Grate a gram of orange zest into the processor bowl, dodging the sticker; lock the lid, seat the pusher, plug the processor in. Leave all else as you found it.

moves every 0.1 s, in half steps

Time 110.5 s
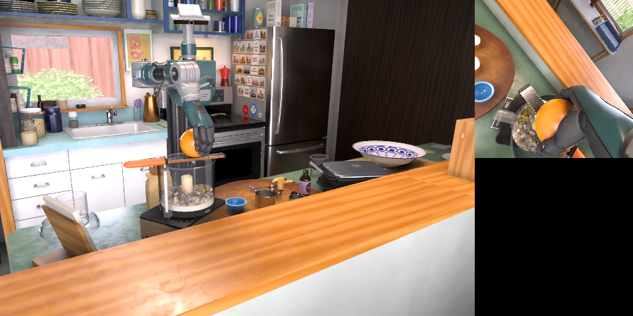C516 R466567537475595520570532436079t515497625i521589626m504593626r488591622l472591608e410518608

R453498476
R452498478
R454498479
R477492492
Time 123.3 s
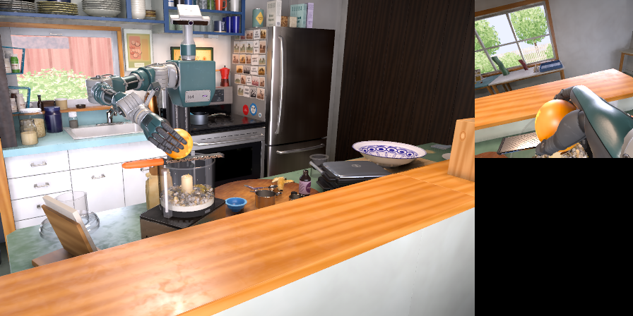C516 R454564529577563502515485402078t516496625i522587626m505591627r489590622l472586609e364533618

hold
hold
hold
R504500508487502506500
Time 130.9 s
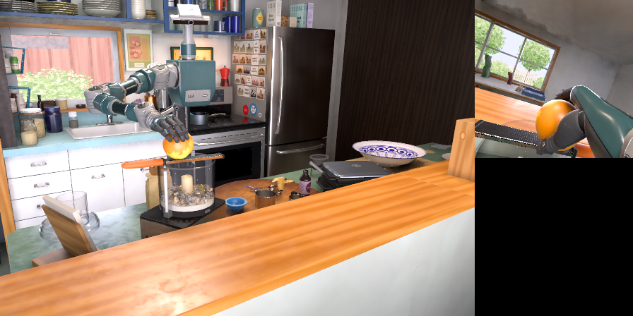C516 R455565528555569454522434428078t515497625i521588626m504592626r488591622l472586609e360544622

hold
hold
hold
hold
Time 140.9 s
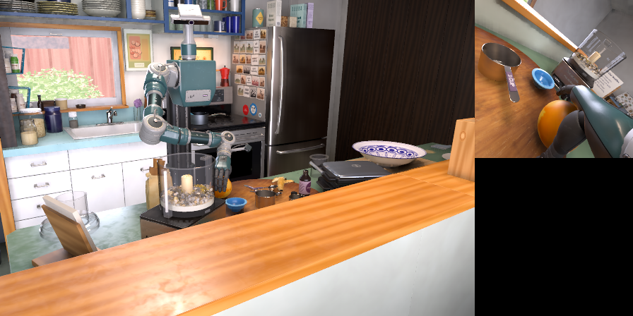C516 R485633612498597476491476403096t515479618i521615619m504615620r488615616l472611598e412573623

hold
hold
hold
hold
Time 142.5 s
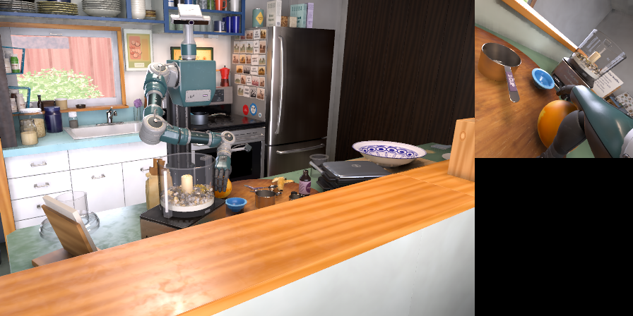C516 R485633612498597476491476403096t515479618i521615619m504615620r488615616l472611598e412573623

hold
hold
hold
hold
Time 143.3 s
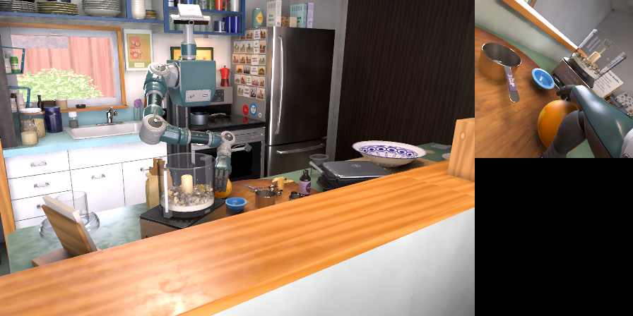C516 R485633612498597476491476403096t515479618i521615619m504615620r488615616l472611598e412573623

hold
hold
hold
hold
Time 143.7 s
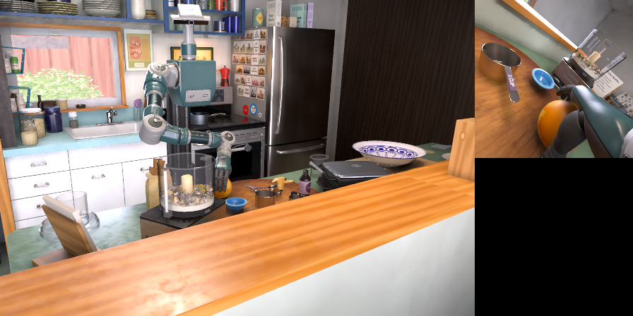C516 R485633612498597476491476403096t515479618i521615619m504615620r488615616l472611598e412573623

hold
hold
hold
hold
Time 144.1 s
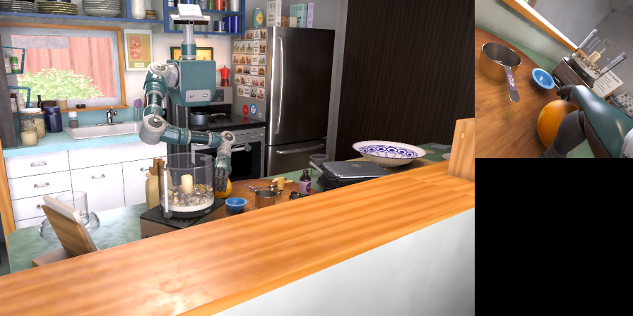C516 R485633612498597476491476403096t515479618i521615619m504615620r488615616l472611598e412573623

hold
hold
hold
hold
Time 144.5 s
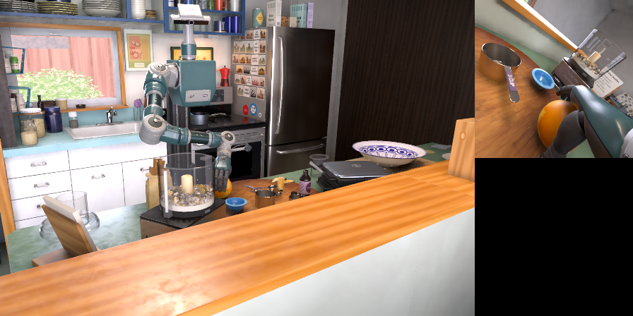C516 R485633612498597476491476403096t515479618i521615619m504615620r488615616l472611598e412574623

R501494503
R502470508
R502444516
R501430517e501476484
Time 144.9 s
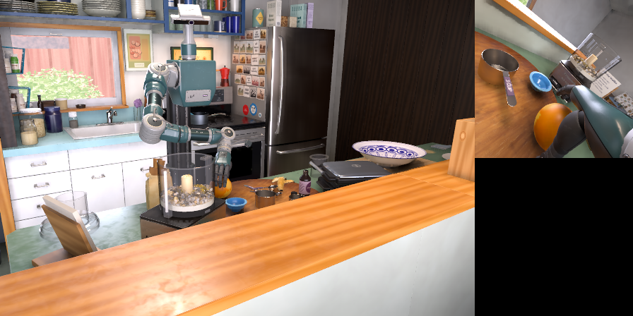C516 R485626613498597476490476403096t515479618i521615619m504615620r488615616l472611598e412572622

R501424513498498499500e501470481
R499416504498492499500e493464478
R496410495497488501500e486458474
R493404486497486501500e478450471
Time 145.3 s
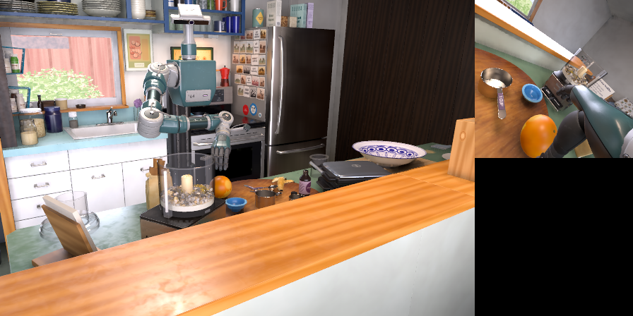C516 R485608614500597475495475403096t515479618i521615619m504615620r488615616l472611598e410564618

R492400480497484501500e473444472
R491400477497482501500e469440475
R493400478497482501500e467442478
R494400477496482499500e466442482
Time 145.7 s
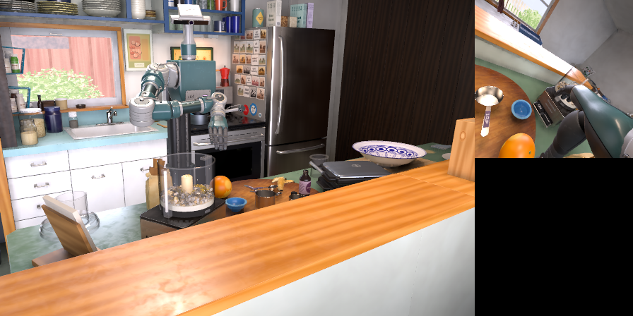C516 R483587608503596473508473404096t515479618i521615619m504615620r488615616l472611598e404552612

R494400477496482499500e467442485
R491400477497482501500e464444488
R493400478497482501500e465444491
R493398478496482499500
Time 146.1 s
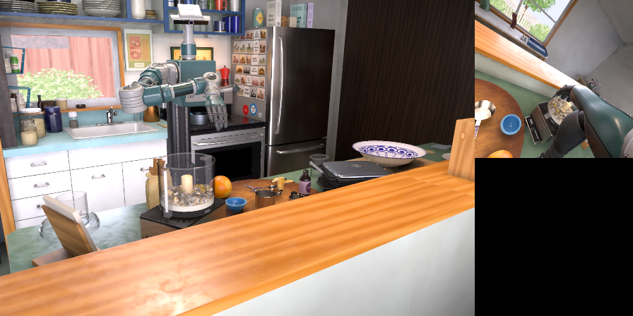C516 R482565602507596472521471407096t515479618i521615619m504615620r488615616l472611598e397539609

R494406479496484499500
R496442488498490499500
R499480497
hold
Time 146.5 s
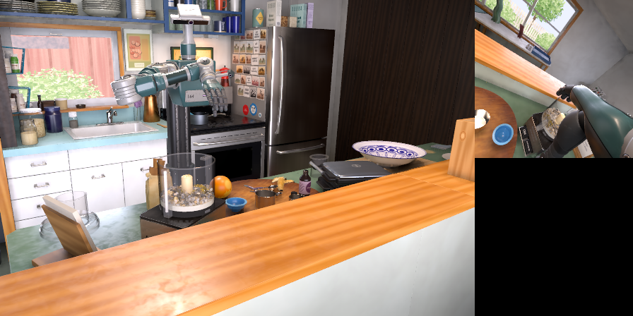C516 R481551599510595471528470409096t515479618i521615619m504615620r488616616l472611598e393533609

hold
hold
hold
R499500504
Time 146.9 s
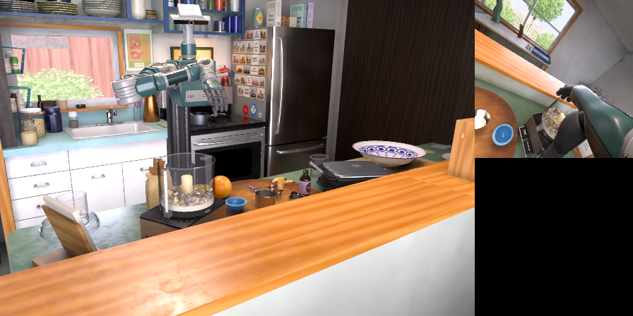C516 R481552599510595471528469409096t515479618i521615619m504615620r488616616l472611598e393533609

hold
R501500506
hold
hold
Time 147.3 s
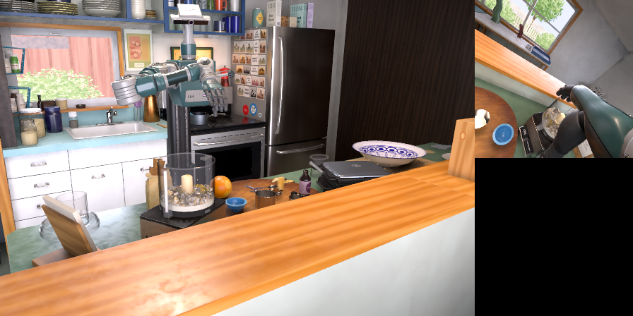C516 R481552599510595471528469409096t515479618i521615619m504615620r488616616l472611598e393533609

hold
hold
hold
hold
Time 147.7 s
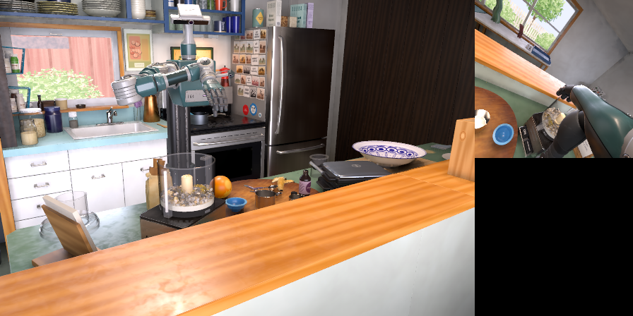C516 R481552599510595471528469409096t515479618i521615619m504615620r488616616l472611598e393533609

hold
hold
hold
hold
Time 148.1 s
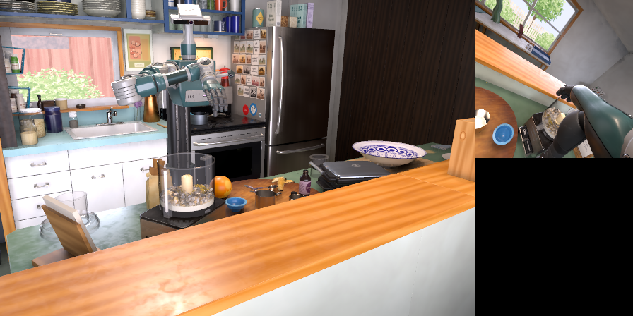C516 R481552599510595471528469409096t515479618i521615619m504615620r488616616l472611598e393533609

hold
hold
hold
hold
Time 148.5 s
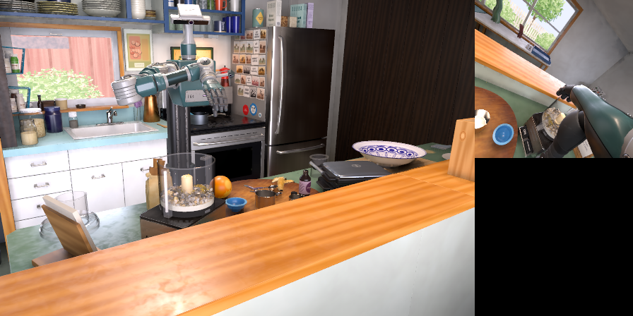C516 R481552599510595471528469409096t515479618i521615619m504615620r488616616l472611598e393533609

hold
hold
hold
B500497502
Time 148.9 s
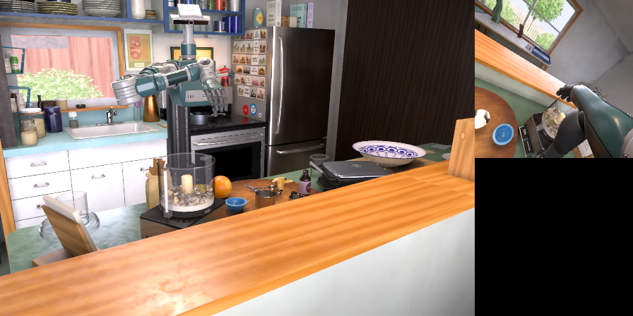C516 R481552599510595471528469409096t515479618i521615619m504615620r488616616l472611598e393533609

B499492505
B498486508
B497479512
B496472516
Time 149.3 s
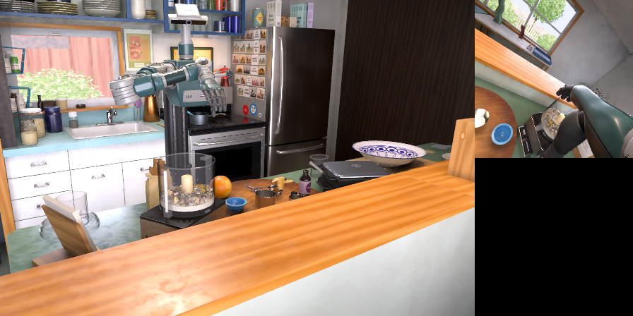C516 R479552598510595471530469410096t515479618i521615619m504615620r488616616l472611598e390533606

B495467519
B495463521
B495459524
R502500504 B495455526
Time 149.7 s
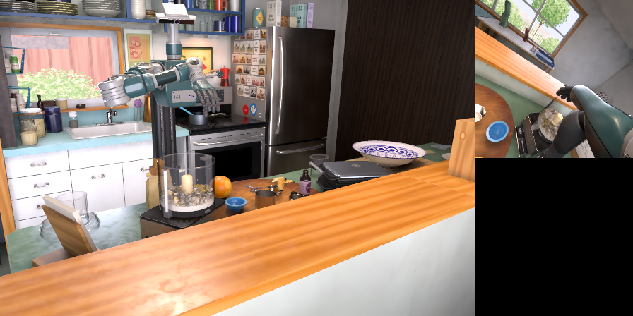C516 R472552594512595472536469412096t515479618i521615619m504615620r488616616l472611598e384533596

B494452528
B494450529
B494449530
B494449529
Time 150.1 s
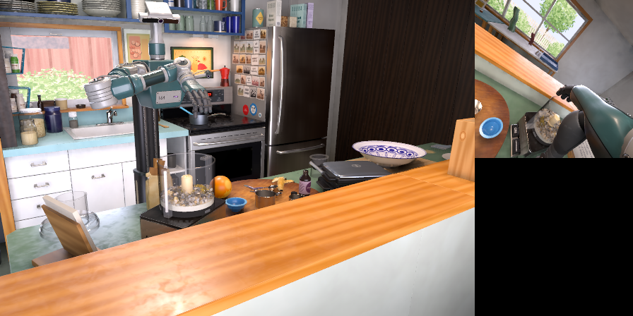C516 R465552589514595473542469415096t515479618i521615619m504615620r488616616l472611598e376533583

B494450529
B495452528
B495455527
B495458525
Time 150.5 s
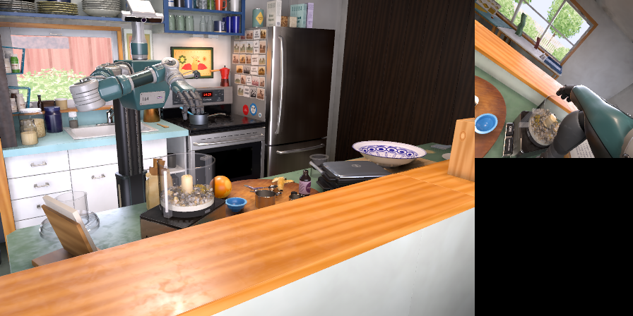C516 R457552582517595475551469419096t515479618i521615619m504615620r488616616l472611598e370533569

B495461523
B495466520
B496471517
B497477513
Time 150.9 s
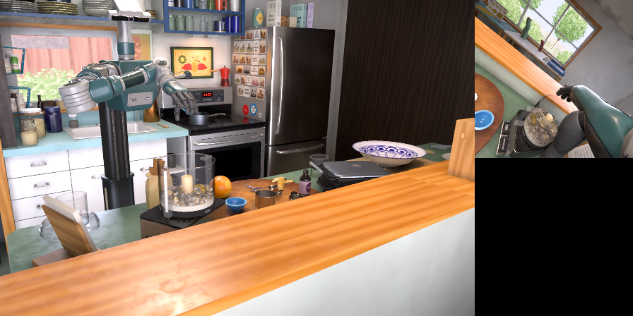C516 R452552578519595476556469423096t515479618i521615619m504615620r488616616l472611598e366533559

B498483510
B498490506
hold
hold
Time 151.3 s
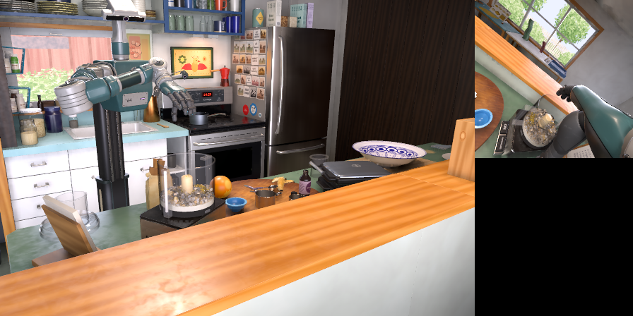C516 R450552576519595476557470424096t515479618i521615619m504615620r488616616l472611598e365533556

hold
hold
hold
hold
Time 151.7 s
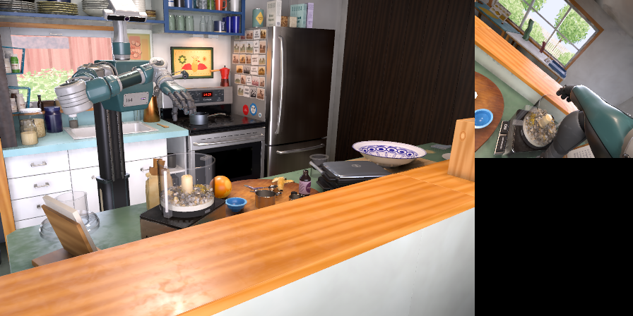C516 R450552576519595476557469424096t515479618i521615619m504615620r488616616l472611598e364533556

hold
hold
hold
hold
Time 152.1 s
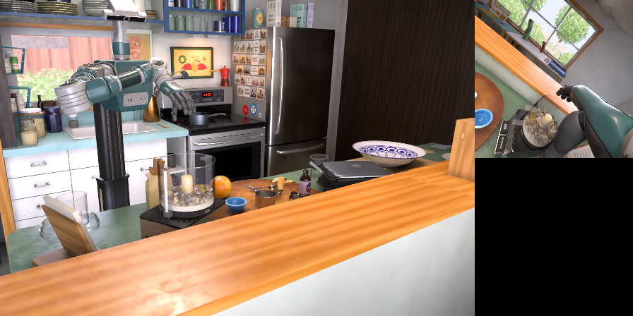C516 R450552576519595476557469424096t515479618i521615619m504615620r488616616l472611598e364533556

hold
hold
hold
Rt500501501i501498502m500499501r500495502
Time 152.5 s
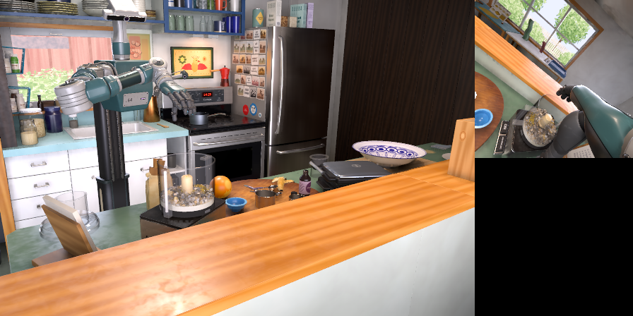C516 R450552576519595476557469424096t515479618i521615619m504615620r488616616l472611598e364533556

Rt500505503i502495504m501496502r500466503l500486507
Rt500507505i502490506m502493504r501434482l504452506
Rt500508504i502493504m502493504r502435455l506432482
Rm502495503r501463450l505447456
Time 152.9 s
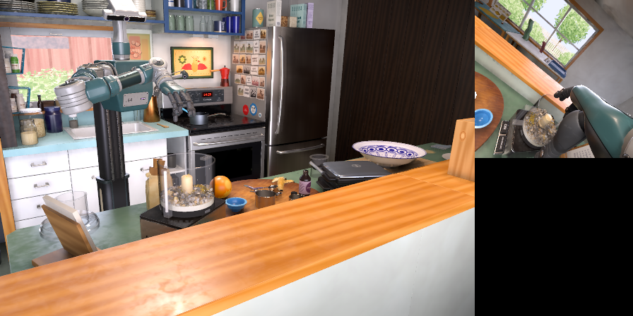C516 R450552576519595476557469424096t515485622i523607624m506609624r489550599l477560604e364533556

Rr501490472l502479457
Rl501497480
Rr501500498l501500496
Rl501500498
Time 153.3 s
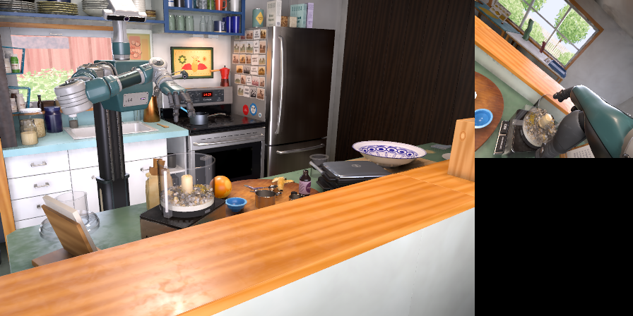C516 R450552576519595476557469424096t515488623i524604625m507607625r490540570l479538563e364533556

Rr500500498l500501497
Rr500500498
Rr500500498
R479498484r500500498
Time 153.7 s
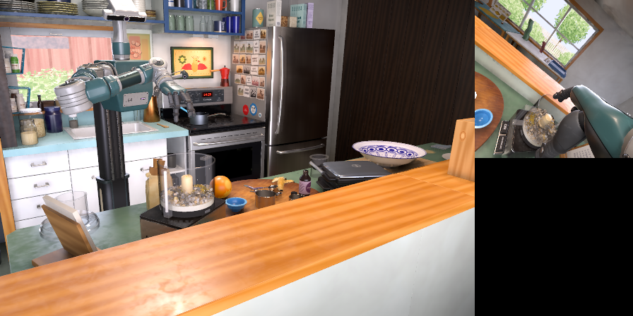C516 R450552576519595476557469424096t515488623i524604625m507607625r490540567l478539560e364533556

R448498451498504499500
R427500430498506499500
R423500425498504499500
R426500427498504499500e379486506
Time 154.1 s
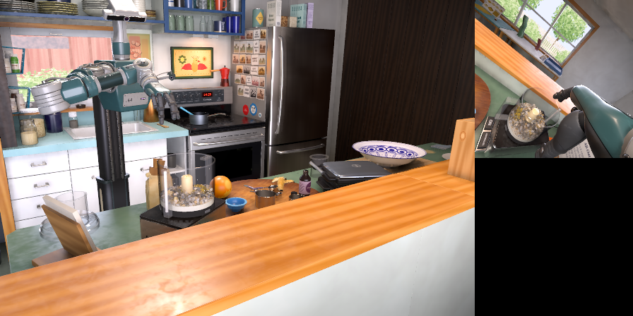C516 R437552562519595475555468422096t515488623i524604625m507607625r490540566l478539560e343533554

R429498429497506498500
R432500429
R436502424497504501500
R440504417498506499500
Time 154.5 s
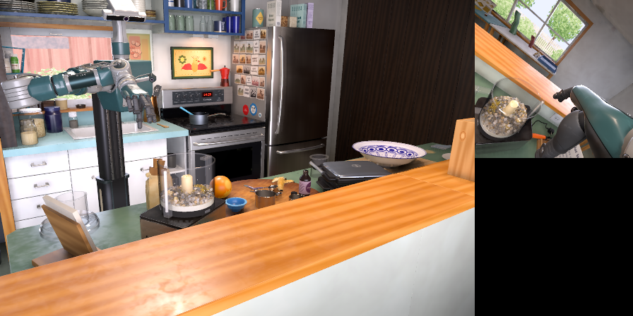C516 R423552547519594473552467421096t515488623i524604625m507607625r490540566l478539560e320530558

R444508415498506499500
R452510410
R458512407498504499500
R464514406
